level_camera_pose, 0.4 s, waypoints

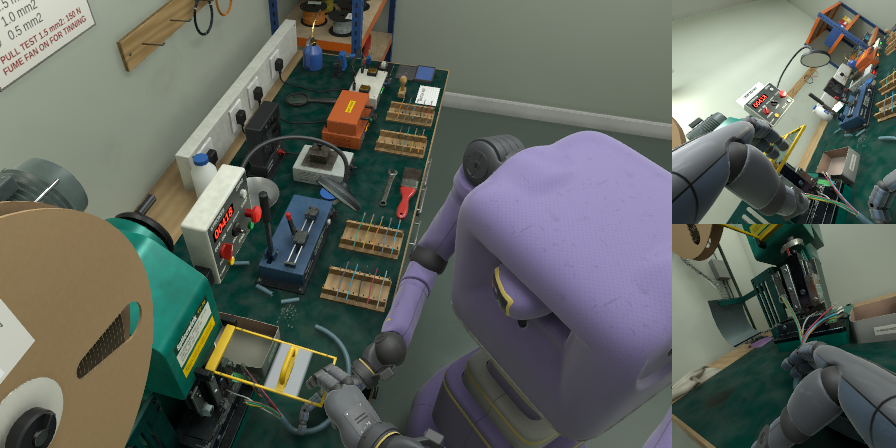R -14 976 382, -17 46 -87, -98 -10 14, 83, tips 17 -11 104, 26 92 106, 7 92 106. L -9 747 333, -47 81 34, 44 55 -71, 57, tips 17 -9 107, 26 -82 107, 7 -82 107. Camera 1000, 0 72 70, 100 0 0
R496744345483546413402490514083t500500500i500500500m500500500 L498687333453581534544555429057t500500500i500500500m500500500

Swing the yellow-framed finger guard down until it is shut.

R497745346483546413401491514083i500499500m500499500 L490704335436577505533533411055t500499499i500504500m500501500
